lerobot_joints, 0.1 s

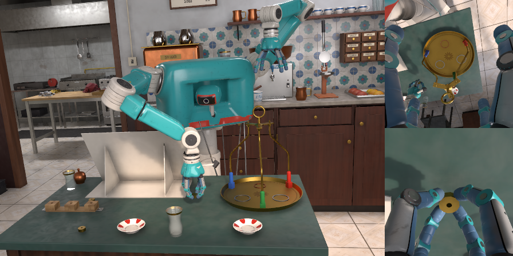R joints 78 52 -105 107 -103 55 -48, 395 -227 54, 0 0 -100, 55 -84 0, 19, tips 0 -17 123, 17 0 123, 0 15 124, -16 0 123. L joints 152 69 -114 123 -38 79 154, 283 184 470, -1 -1 -100, 0 100 -1, 126, tips 0 72 124, 72 0 123, 0 -72 124, -72 0 123. Torso joints 484. Base. Camera 1558 -651 575, -91 34 -22, 36 93 -7
{"right_j1.pos": 77.7, "right_j2.pos": 52.1, "right_j3.pos": -105.1, "right_j4.pos": 107.4, "right_j5.pos": -103.1, "right_j6.pos": 55.5, "right_j7.pos": -48.3, "right_grip.pos": 15, "right_thumb_x.pos": 0.0, "right_thumb_y.pos": -17.1, "right_thumb_z.pos": 123.5, "right_index_x.pos": 17.4, "right_index_y.pos": 0.0, "right_index_z.pos": 123.2, "right_middle_x.pos": 0.0, "right_middle_y.pos": 15.4, "right_middle_z.pos": 123.6, "right_ring_x.pos": -15.6, "right_ring_y.pos": 0.0, "right_ring_z.pos": 122.7, "left_j1.pos": 152.5, "left_j2.pos": 69.2, "left_j3.pos": -114.1, "left_j4.pos": 123.3, "left_j5.pos": -37.7, "left_j6.pos": 78.6, "left_j7.pos": 154.1, "left_grip.pos": 100, "left_thumb_x.pos": 0.0, "left_thumb_y.pos": 71.9, "left_thumb_z.pos": 123.5, "left_index_x.pos": 71.9, "left_index_y.pos": 0.0, "left_index_z.pos": 123.0, "left_middle_x.pos": 0.0, "left_middle_y.pos": -71.7, "left_middle_z.pos": 123.5, "left_ring_x.pos": -72.0, "left_ring_y.pos": 0.0, "left_ring_z.pos": 123.4, "t1.pos": 483.9, "forward.pos": 0.0, "left.pos": 0.0, "turn_left.pos": 0.0}

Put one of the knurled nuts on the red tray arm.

{"right_j1.pos": 79.7, "right_j2.pos": 53.7, "right_j3.pos": -104.9, "right_j4.pos": 112.3, "right_j5.pos": -103.3, "right_j6.pos": 57.0, "right_j7.pos": -48.6, "right_grip.pos": 3, "right_thumb_x.pos": 0.0, "right_thumb_y.pos": -5.1, "right_thumb_z.pos": 117.5, "right_index_x.pos": 1.4, "right_index_y.pos": 0.0, "right_index_z.pos": 115.2, "right_middle_x.pos": 1.0, "right_middle_y.pos": -0.4, "right_middle_z.pos": 115.8, "right_ring_x.pos": -1.6, "right_ring_y.pos": 0.0, "right_ring_z.pos": 115.7, "left_j1.pos": 149.9, "left_j2.pos": 69.7, "left_j3.pos": -115.1, "left_j4.pos": 125.8, "left_j5.pos": -41.2, "left_j6.pos": 74.4, "left_j7.pos": 153.6, "left_grip.pos": 86, "left_thumb_x.pos": 0.0, "left_thumb_y.pos": 60.9, "left_thumb_z.pos": 123.4, "left_index_x.pos": 60.1, "left_index_y.pos": 0.0, "left_index_z.pos": 122.8, "left_middle_x.pos": 0.0, "left_middle_y.pos": -60.6, "left_middle_z.pos": 123.3, "left_ring_x.pos": -60.9, "left_ring_y.pos": 0.0, "left_ring_z.pos": 123.2, "t1.pos": 483.9, "forward.pos": -0.3, "left.pos": 0.0, "turn_left.pos": 0.0}
